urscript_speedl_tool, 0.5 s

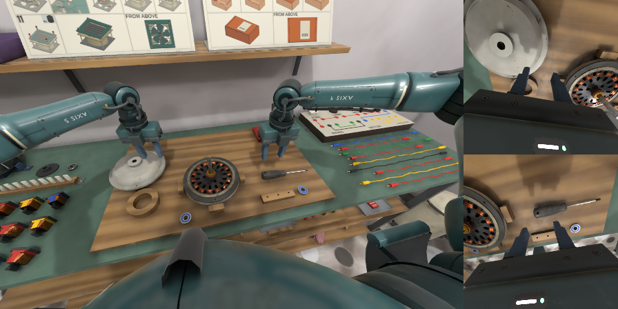R 139 371 376, 0 100 0, 98 0 22, 50. L -279 379 387, 0 100 1, 100 -1 9, 44. Base. Camera 517, 0 70 71, 100 0 0

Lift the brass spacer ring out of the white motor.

speedl(in_tool([0.000, 0.000, 0.000, 0.00, 0.00, 0.00]), a=5) # right
rq_move(140) # right
speedl(in_tool([-0.061, 0.220, -0.055, 0.01, -0.01, 0.08]), a=5) # left
rq_move(154) # left
set_base([0.000, 0.000, 0.000])
